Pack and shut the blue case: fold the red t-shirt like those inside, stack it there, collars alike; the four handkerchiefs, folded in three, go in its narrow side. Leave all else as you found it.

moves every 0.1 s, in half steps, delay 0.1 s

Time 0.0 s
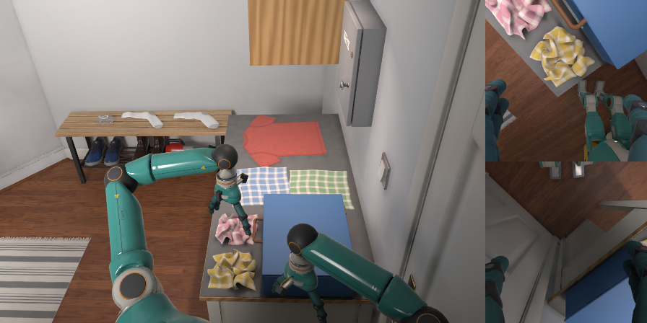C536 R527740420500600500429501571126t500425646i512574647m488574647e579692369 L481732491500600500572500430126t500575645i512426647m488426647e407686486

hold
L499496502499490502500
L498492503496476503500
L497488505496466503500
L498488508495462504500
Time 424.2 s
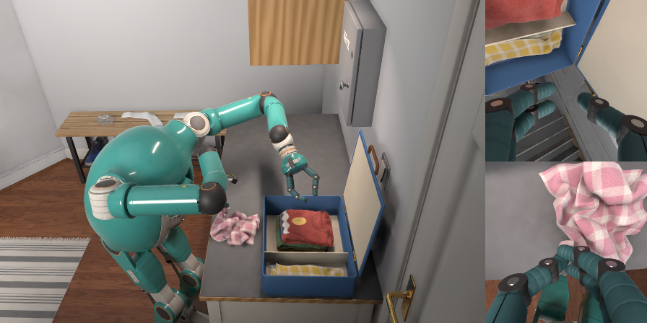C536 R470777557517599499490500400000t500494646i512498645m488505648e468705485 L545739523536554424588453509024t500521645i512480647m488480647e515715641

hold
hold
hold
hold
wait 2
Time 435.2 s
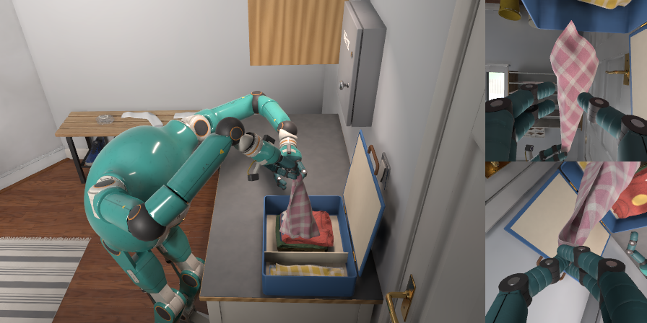C536 R527685485570570514443543570000t500495646i512498646m488505649e434682440 L530730529497528404600500497024t500521645i512480647m488480647e506721655

R501500498525526505500
R499500497527526506500
R498500499527526506500e497492501
R501500498525524505500
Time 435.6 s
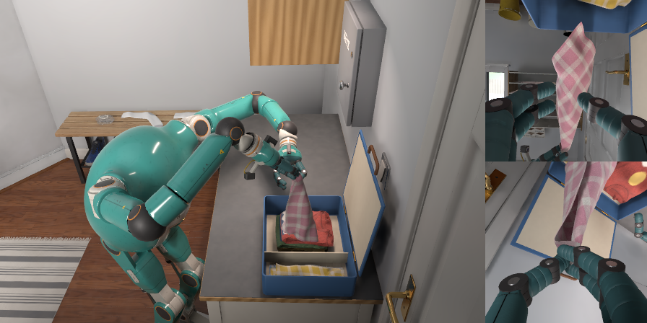C536 R527684485570570515456526586000t500496645i512498646m488505649e434683440 L530730529497528404600500497024t500521645i512480647m488480647e506721655

R501498498525524505500
R501502498527526506500
R498500499527526506500
R498500499525524505500
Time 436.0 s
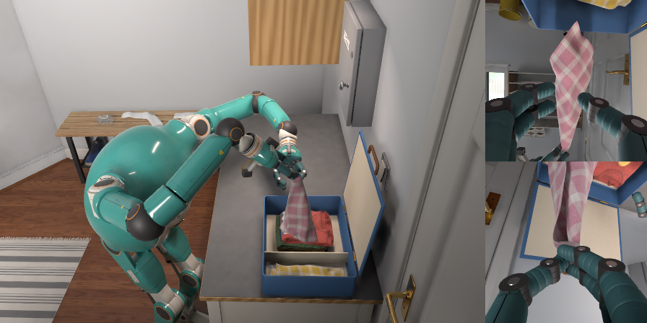C536 R527685484570570515473507596000t500496645i512499646m488505648e433682439 L530730529497528404600500497024t500521645i512480647m488480647e506721655

R499500497525524505500
R501500498524526506500
R501500498526526507500
R500498500527526506500
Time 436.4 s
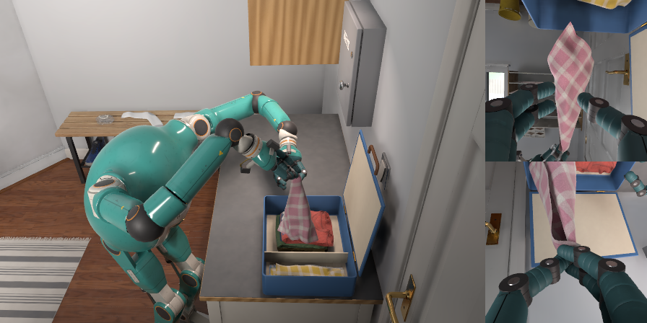C536 R527685484570570514492488599000t500496645i512499646m488505648e433682439 L530730529497528404600500497024t500521645i512480647m488480647e506721655

R499500497525524505500
R499500497525524505500
R501500498527526506500
R501500498527526506500
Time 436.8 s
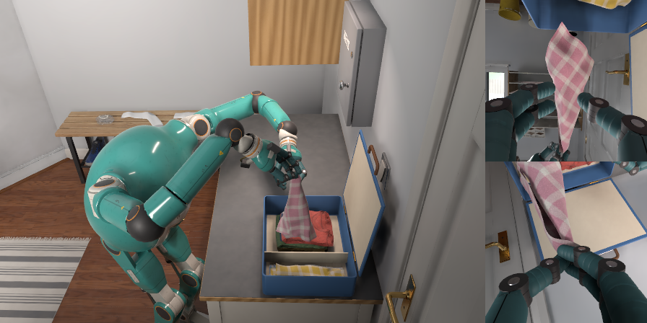C536 R526685483570570515511469594000t500496645i512499646m488505648e433683439 L530730529497528404600500497024t500521645i512480647m488480647e506721655

R500500500525524505500e494494499
R498500499525524505500
R499498497525526505500
R501500498526526507500
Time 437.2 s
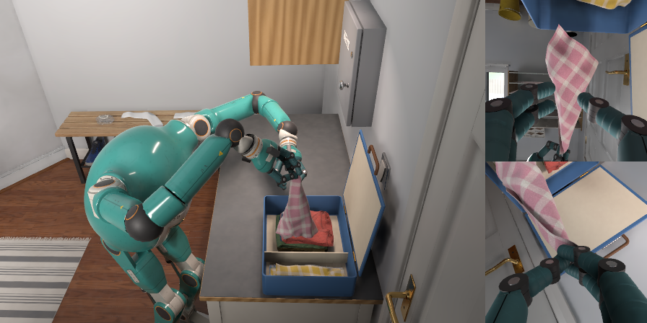C536 R527684483570570515530452583000t500496645i512499646m488505648e433682439 L530730529497528404600500497024t500521645i512480647m488480647e506721655

R501500498526524507500
R500500500527524506500
R498500499525526505500
R498500499525526505500
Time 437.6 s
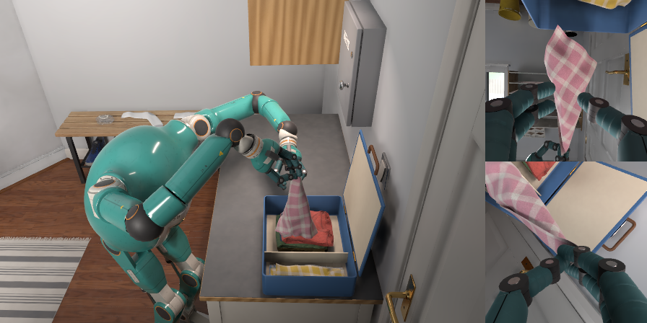C536 R527684483570570515547440565000t500496645i512499646m488505648e433682439 L530730529497528404600500497024t500521645i512480647m488480647e506721655

R501500498525526505500
R501500498527524506500
R501500498527524506500
R499500497525526505500
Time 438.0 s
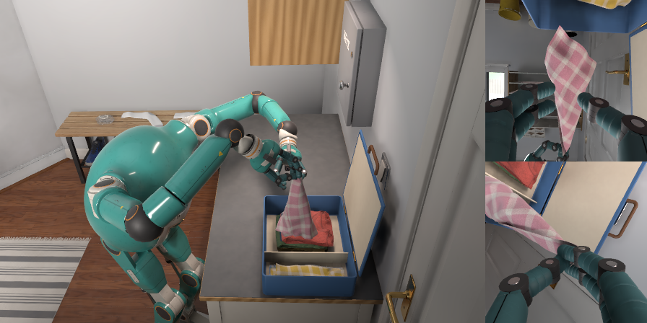C536 R527684483570570515560432542000t500496645i512499646m488505648e433682439 L530730529497528404600500497024t500521645i512480647m488480647e506721655

R499500497525526505500
R500500500524524506500
R500500500516514504500
hold
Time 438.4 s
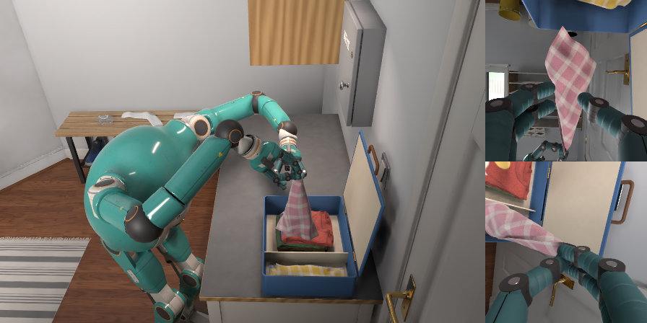C536 R526684482570570514568429517000t500496645i512499646m488504648e433683439 L530730529497528404600500497024t500521645i512480647m488480647e506721655

hold
hold
hold
hold
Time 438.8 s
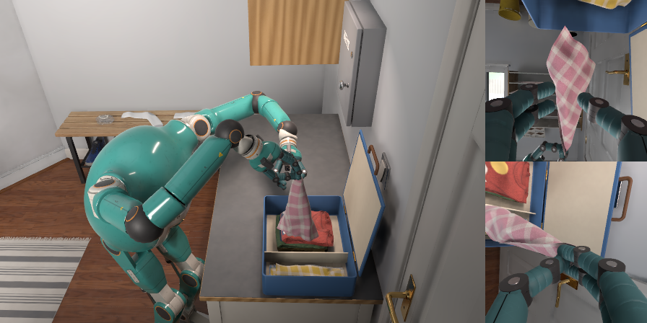C536 R526684482570570515569429514000t500496645i512499646m488504648e433683439 L530730529497528404600500497024t500521645i512480647m488480647e506721655

hold
hold
hold
hold
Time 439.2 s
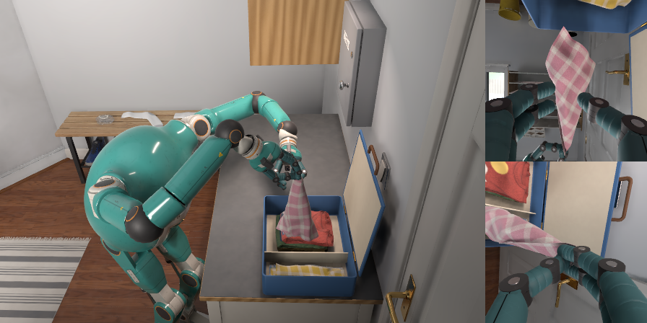C536 R526684482570570515569429514000t500496645i512499646m488504648e433683439 L530730529497528404600500497024t500521645i512480647m488480647e506721655

hold
hold
hold
hold
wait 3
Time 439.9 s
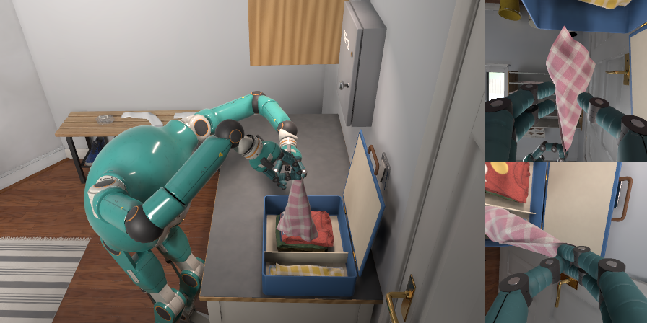C536 R526684482570570515569429514000t500496645i512499646m488504648e433683439 L530730529497528404600500497024t500521645i512480647m488480647e506721655

hold
hold
hold
hold
hold
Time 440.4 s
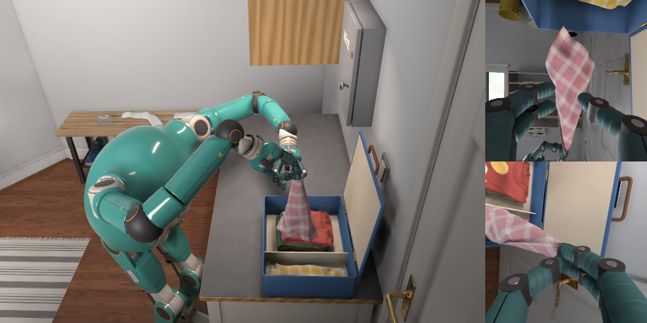C536 R526684482570570515569429514000t500496645i512499646m488504648e433683439 L530730529497528404600500497024t500521645i512480647m488480647e506721655

hold
hold
hold
hold
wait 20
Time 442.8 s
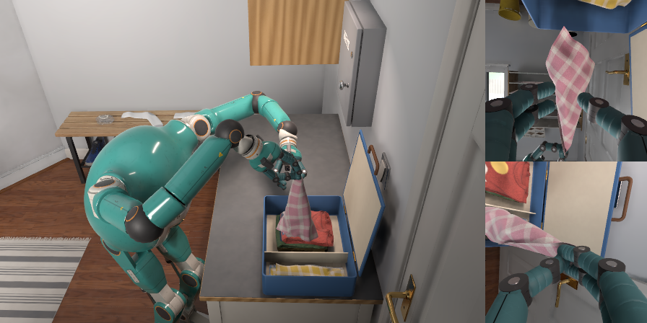C536 R526684482570570515569429514000t500496645i512499646m488505648e433683439 L530730529497528404600500497024t500521645i512480647m488480647e506721655

hold
hold
hold
hold
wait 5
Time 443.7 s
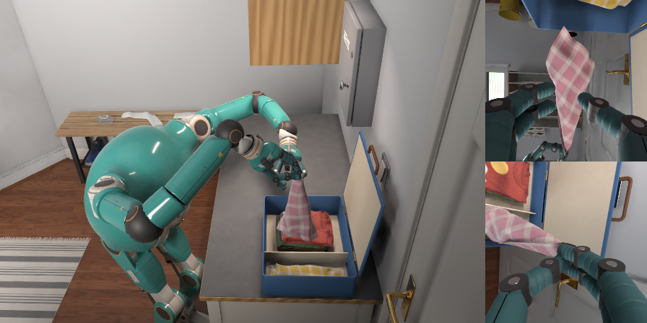C536 R526684482570570515569429514000t500496645i512499646m488505648e433683439 L530730529497528404600500497024t500521645i512480647m488480647e506721655

hold
hold
hold
hold
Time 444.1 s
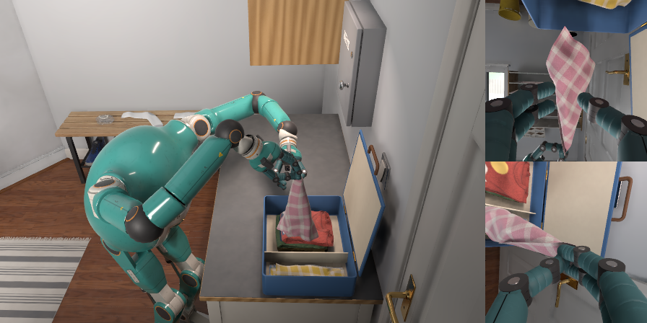C536 R526684482570570515569429514000t500496645i512499646m488505648e433683439 L530730529497528404600500497024t500521645i512480647m488480647e506721655

hold
hold
hold
hold
hold
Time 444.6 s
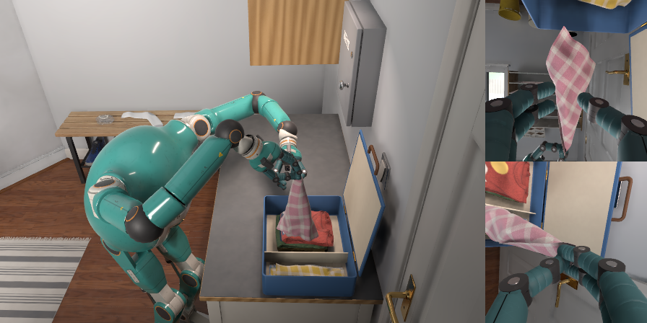C536 R526684482570570515569429514000t500496645i512499646m488505648e433683439 L530730529497528404600500497024t500521645i512480647m488480647e506721655

hold
hold
hold
hold
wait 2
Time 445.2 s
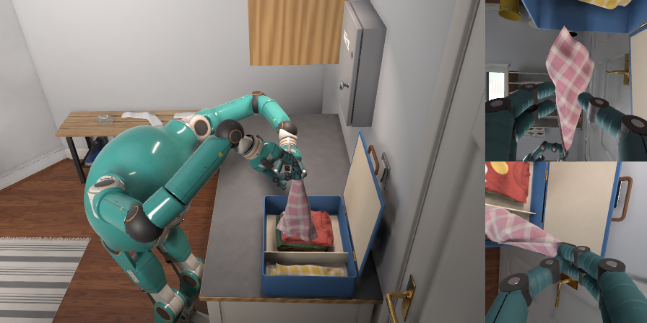C536 R526684482570570515569429514000t500496645i512499646m488505648e433683439 L530730529497528404600500497024t500521645i512480647m488480647e506721655

hold
hold
hold
hold
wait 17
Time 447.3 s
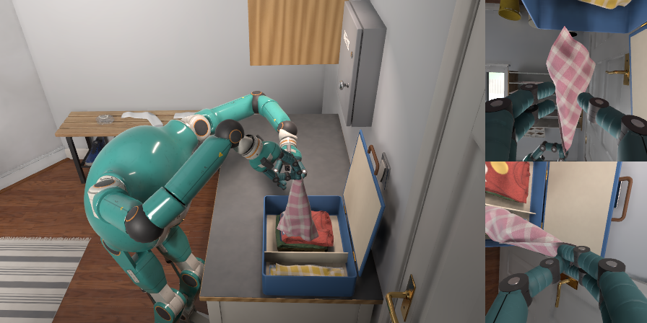C536 R526684482570570515569429514000t500496645i512499646m488505648e433683439 L530730529497528404600500497024t500521645i512480647m488480647e506721655

hold
hold
hold
hold
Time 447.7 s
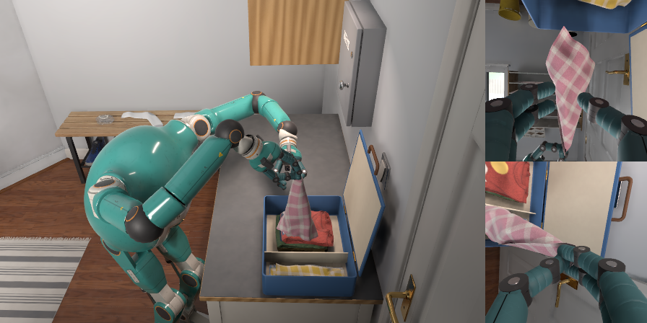C536 R526684482570570515569429514000t500496645i512499646m488505648e433683439 L530730529497528404600500497024t500521645i512480647m488480647e506721655

hold
hold
hold
hold
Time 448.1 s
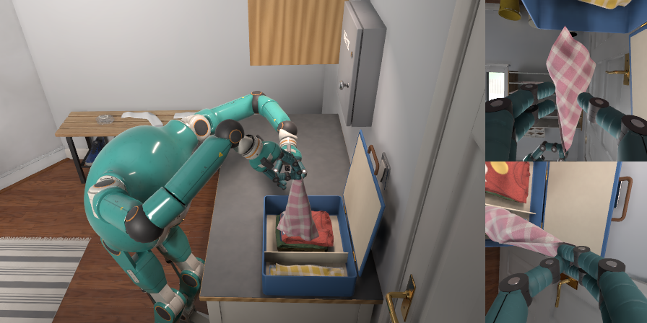C536 R526684482570570515569429514000t500496645i512499646m488505648e433683439 L530730529497528404600500497024t500521645i512480647m488480647e506721655

R504500497504514505500 L498500495
R506500497510528508500 L497500489500498500500
R508500498510534508500e507474520 L499500486
R508500498510534508500 L499498486497498501500
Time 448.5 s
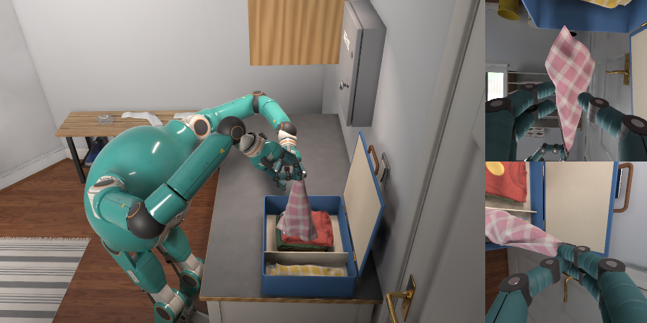C536 R527685482569572509572431502000t500496645i512499646m488505648e434681440 L530730527498528404600500498024t500521645i512480647m488480647e506720654

R507498499510532508500 L496498486497496501500
R508500498510532508500 L496500486
R506500497509534505500 L498500487500498500500
R508500498507534504500 L499500486500498500500
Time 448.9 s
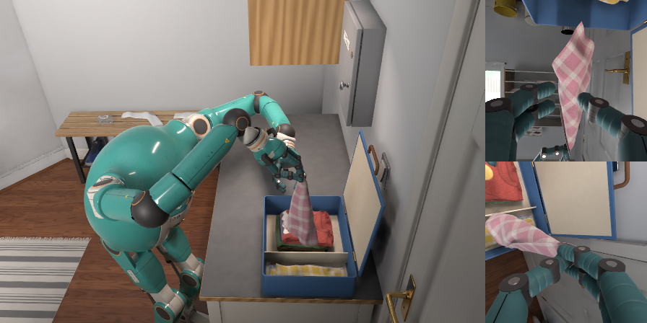C536 R529684481566575498573435479000t500496645i512499646m488505648e436677445 L529730524500527404600500500024t500521645i512480647m488480647e508720652

R508500498508534502500 L497498485500498500500
R508500498509534500500 L498498487500496500500e506484494
R506500497507534499500 L498498487e506484494
R506500497507534499500 L498498487498498499500e507488488
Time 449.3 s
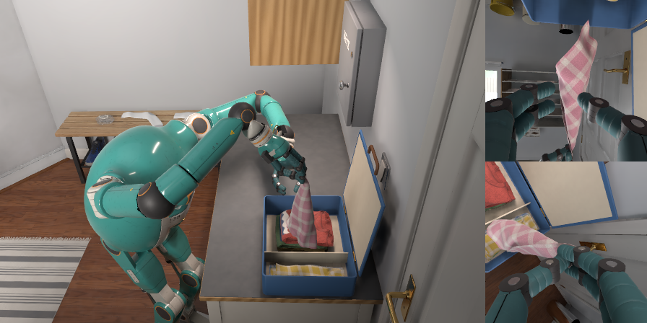C536 R531685480562577486566438457000t500496645i512499646m488504648e439674450 L529730521502527404600500502024t500521645i512480647m488480647e509718650

R507498499505534498500 L497498485498498499500
R508500498506534497500 L497500485
R508500498506534497500 L498500487500498500500
R508500498506534494500 L498500487500496500500
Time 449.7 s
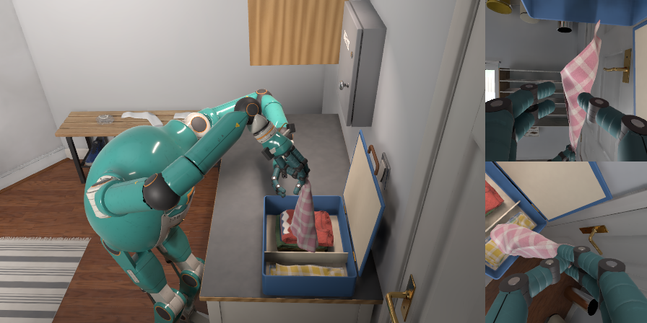C536 R532684479559577474551440439000t500496645i512499646m488504648e442672455 L528729518503526403600500503024t500521645i512480647m488480647e511716648

R508500498504534493500 L499500486
R506500497505534491500 L499498486499496502500
R508502498505534491500e510490526 L499500486
R508502498503534490500 L498498487498498499500
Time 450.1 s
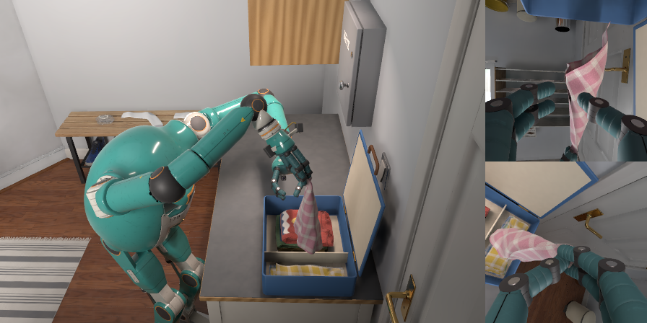C536 R533684478555575462531440426000t500496645i512499646m488504648e445671461 L528729515505525403600501505024t500521645i512480647m488480647e512714646

R507500499503532490500 L498498487498498499500
R507500495504532489500 L499500486
R507500495503532486500 L499500486500496500500
R506502497502530488500 L499500486
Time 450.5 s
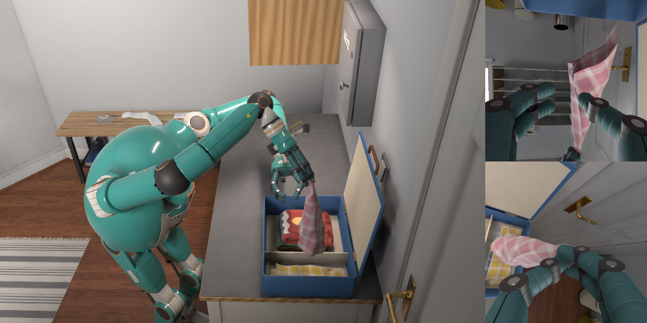C536 R535684477550572451507441419000t500496646i512498646m488504648e448670466 L527729512506525403600500506024t500521645i512480647m488480647e514714643

R504500500500518491500
hold
R500500500
hold
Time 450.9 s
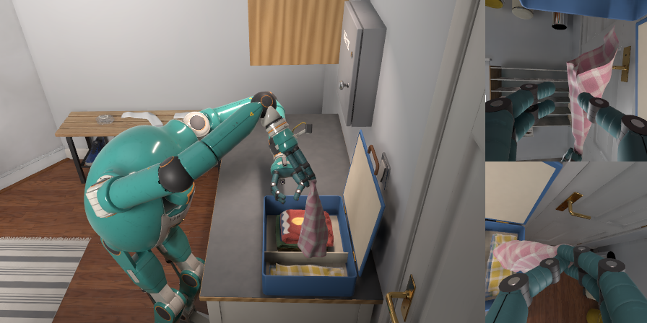C536 R536684477548569446495441419000t500496646i512498646m488504648e450670469 L527729510507525403600500507024t500521645i512480647m488480647e515715642

L500500500
hold
hold
hold
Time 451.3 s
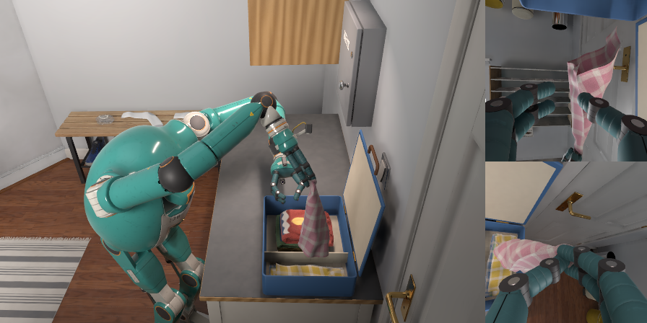C536 R536684477548569446495441419000t500496646i512498646m488504648e450670469 L527729510507525403600500507024t500521645i512480647m488480647e515715642

hold
hold
hold
hold
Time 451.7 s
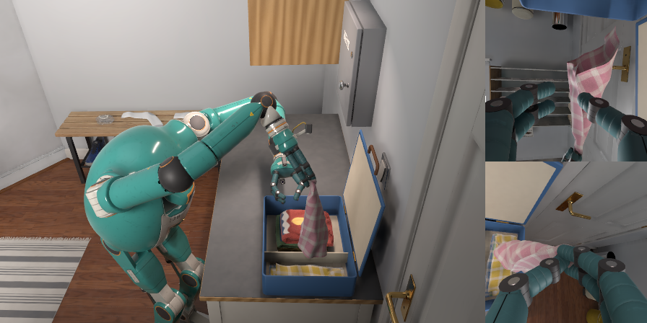C536 R536684477548569446495441419000t500496646i512498646m488504648e450670469 L527729510507525403600500507024t500521645i512480647m488480647e515715642

hold
hold
hold
hold
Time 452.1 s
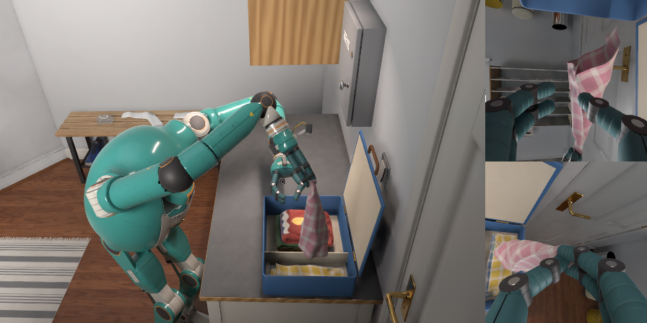C536 R536684477548569446495441419000t500496646i512498646m488504648e450670469 L527729510507525403600500507024t500521645i512480647m488480647e515715642

hold
hold
hold
hold
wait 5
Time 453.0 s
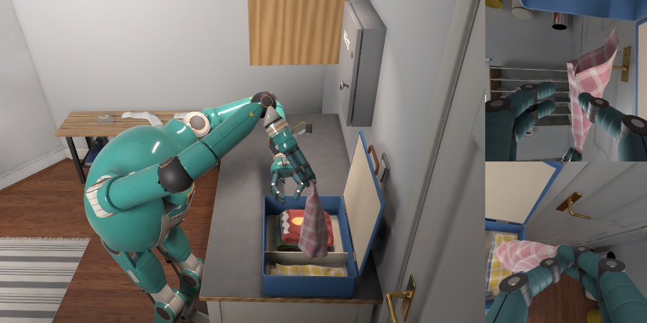C536 R536684477548569446495441419000t500496646i512498646m488504648e450670469 L527729510507525403600500507024t500521645i512480647m488480647e515715642

hold
hold
hold
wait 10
L505514482491498500500t500497500i500504500m500504500
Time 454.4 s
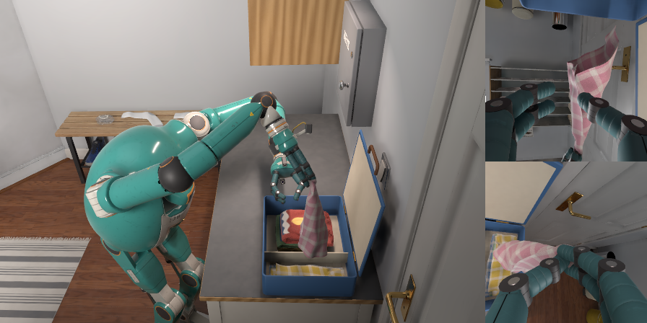C536 R536684477548569446495441419000t500496646i512498646m488504648e450670469 L527729510507525403600500507024t500521645i512480647m488480647e515715642

L510528466483496497500t500496499i500504499m500503499
L512534458479496497500t500497500m500503500
L513530459477494496500t500495499i500504499m500504499
L515530460479494497500t500501500i500500501m500499500
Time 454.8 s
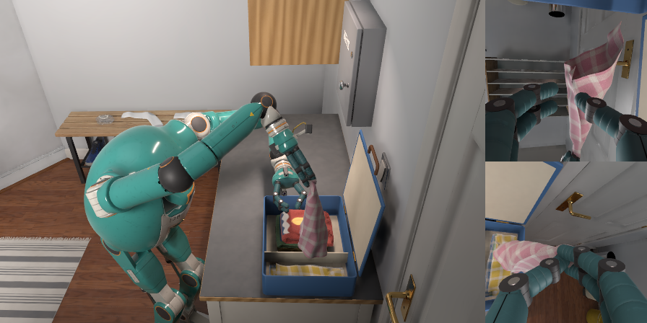C536 R536685477548569446495441419000t500496646i512498646m488504648e450670469 L529734503510513401600500510017t500518645i512483646m488483646e517728637

L513532459479494497500t500501500i500500501m500500501
L513532459479496497500i500499500m500499500
L511532463479496497500
L508520477487496499500
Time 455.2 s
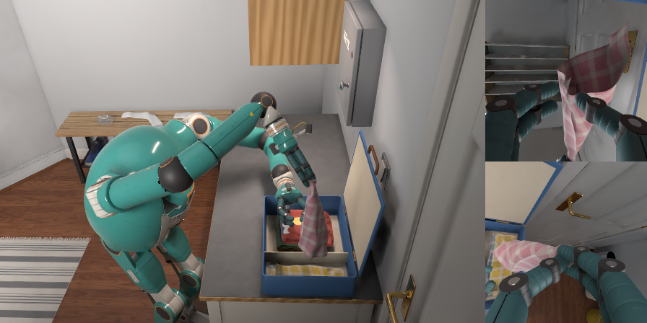C536 R536684477548569446495441419000t500496646i512498646m488504648e450670469 L532740495513497401599500513017t500518645i512484647m488483647e514751627

hold
L500498500
hold
hold
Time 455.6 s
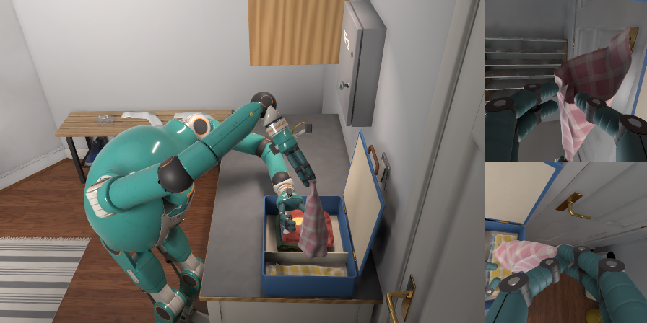C536 R536684477548569446495441419000t500496646i512498646m488504648e450670469 L533742493515493401599501515017t500518645i512484646m488483646e512758624

L499498490
L500496479
L501496473
L501498473
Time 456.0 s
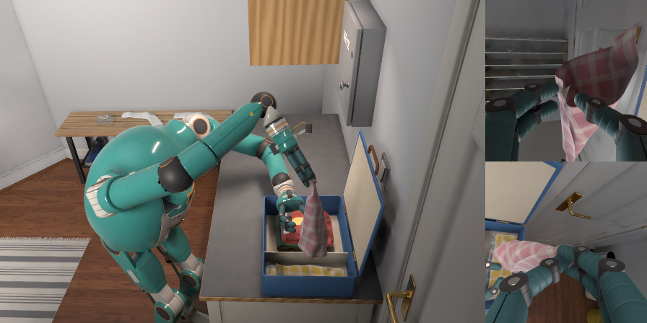C536 R536684477548569446495441419000t500496646i512498646m488504648e450670469 L533742490515493401599501515017t500518645i512484646m488483646e512758621

L500498475
L502496476
L503494479
L504492481
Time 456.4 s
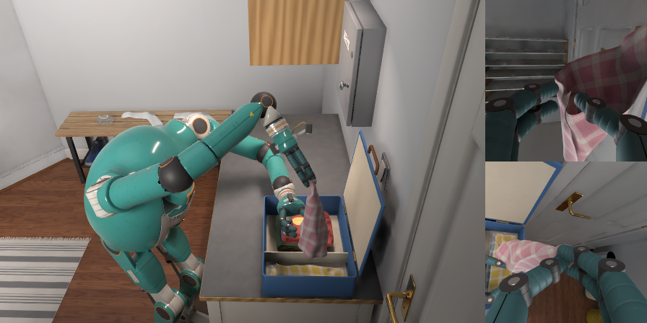C536 R536684477548569446495441419000t500496646i512498646m488504648e450670469 L533741485515493401599501515017t500518645i512484646m488483646e513759616

L503490483
L503490483
L503490486
L501488489
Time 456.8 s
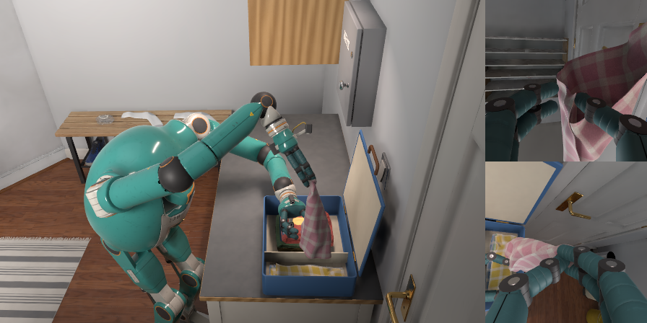C536 R536684477548569446495441419000t500496646i512498646m488504648e450670469 L534739481515493401599501515017t500518645i512484646m488483646e514759612

hold
hold
hold
hold
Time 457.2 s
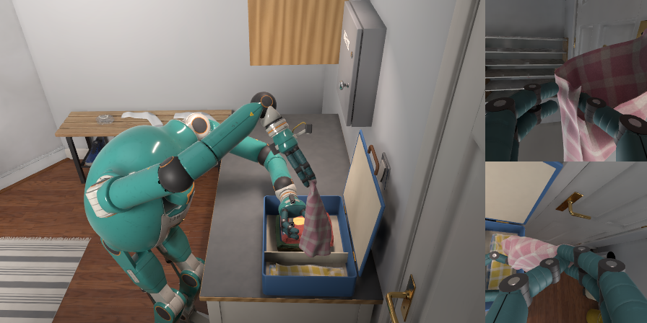C536 R536684477548569446495441419000t500496646i512498646m488504648e450670469 L534738480515494401599501515017t500518645i512484646m488483646e514758610

hold
hold
hold
hold
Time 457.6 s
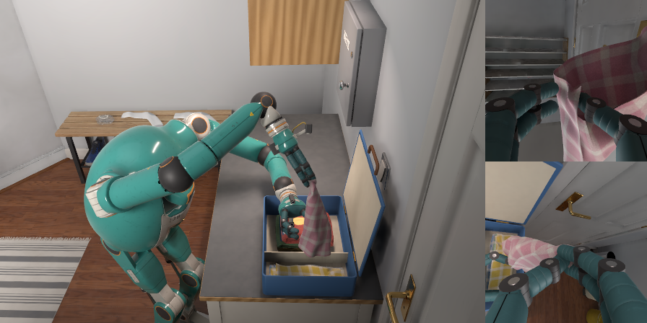C536 R536684477548569446495441419000t500496646i512498646m488504648e450670469 L534738480515494401599501515017t500518645i512484646m488483646e514758610

hold
hold
hold
hold
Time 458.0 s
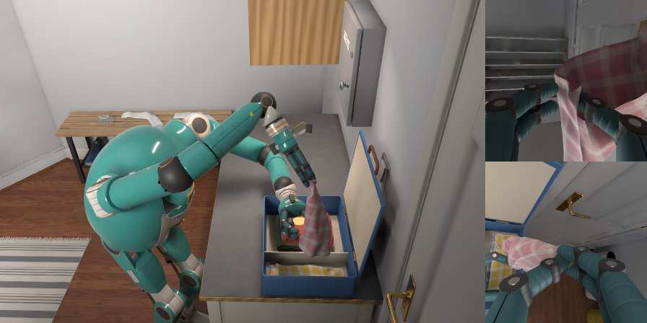C536 R536684477548569446495441419000t500496646i512498646m488504648e450670469 L534738480515494401599501515017t500518645i512484646m488483646e514758610

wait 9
L503498499t500496500i500504500m500504500
L504498497
L505498496i500504500
L505500496t500496500i500505500m500504500
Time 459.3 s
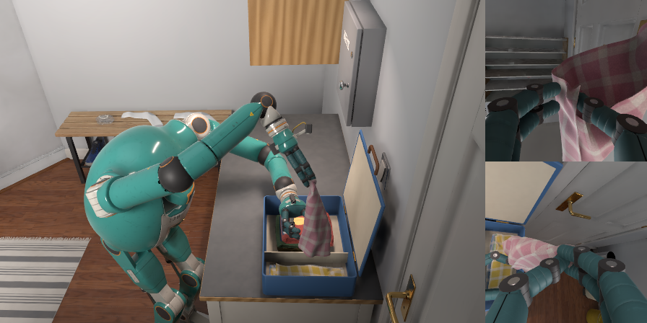C536 R536684477548569446495441419000t500496646i512498646m488504648e450670469 L534738480515494401599501515011t500515645i512487646m488486646e514758610

Lt500496500m500504500
Li500505500m500504500
Lt500496500i500505500m500504500
Lt500496500i500505500m500504500
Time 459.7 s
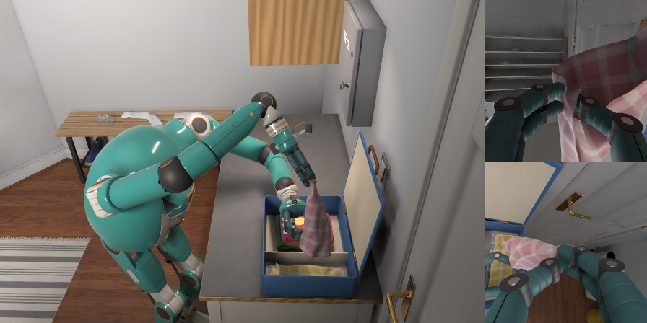C536 R536684477548569446495441419000t500496646i512498646m488504648e450670469 L535738479515493401599501515003t500511645i512491647m488490646e515757609

Lt500496500i500505500m500504500
Lt500496500i500505500m500504500
Lt500496500i500506500m500505500
Lt500495500m500505500
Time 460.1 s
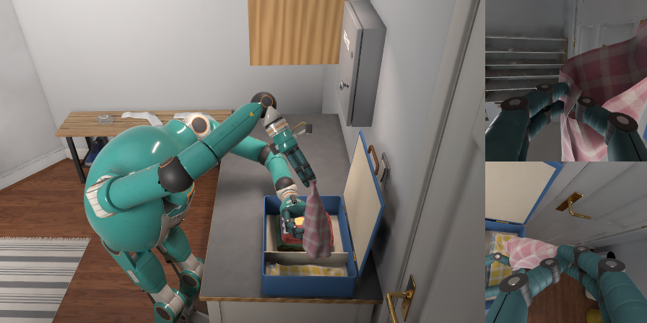C536 R536684477548569446495441419000t500496646i512498646m488504648e450670469 L535738479515494401599501515000t500508646i512495648m488494647e515757609

Lt500499500m500506500
Lt500492496i500508496m500506497
Lt500485493i500513494m500511495
Lt500481491i500516492m500513493
